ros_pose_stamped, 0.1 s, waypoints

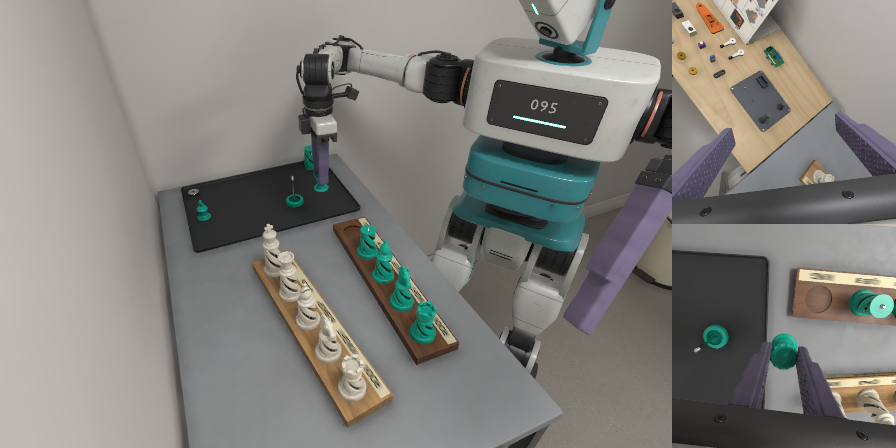R 302 -434 977, 0 -1 -100, 63 78 -1, 32. L 701 186 1220, 55 -14 -82, 38 -84 40, 128. Camera 1008 80 1506, -65 -44 -62, -55 84 -1
right_pose: {position: {x: 0.3016, y: -0.4344, z: 0.9771}, orientation: {x: 0.335, y: 0.942, z: -0.004, w: 0.002}}
right_gripper: {position: 0.0322}
left_pose: {position: {x: 0.7011, y: 0.1862, z: 1.2203}, orientation: {x: 0.922, y: 0.247, z: 0.260, w: 0.147}}
left_gripper: {position: 0.1280}

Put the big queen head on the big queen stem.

right_pose: {position: {x: 0.3126, y: -0.3856, z: 0.9851}, orientation: {x: 0.141, y: 0.990, z: -0.001, w: 0.000}}
right_gripper: {position: 0.0003}
left_pose: {position: {x: 0.7016, y: 0.1864, z: 1.2205}, orientation: {x: 0.922, y: 0.246, z: 0.260, w: 0.148}}
